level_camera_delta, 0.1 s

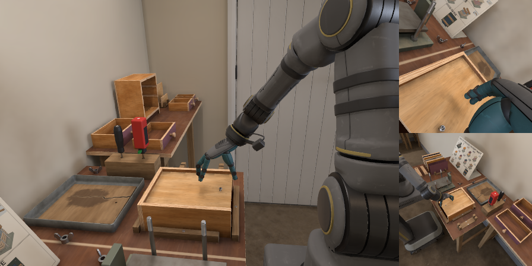R 35 362 594, 0 100 1, -100 0 5, 81, tips 13 -8 104, 18 86 105, 3 87 105. Base. Camera 479, -2 36 93, 100 4 0

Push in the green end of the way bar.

R460478513506501499493t500505501i500498501m500499500 B500500500
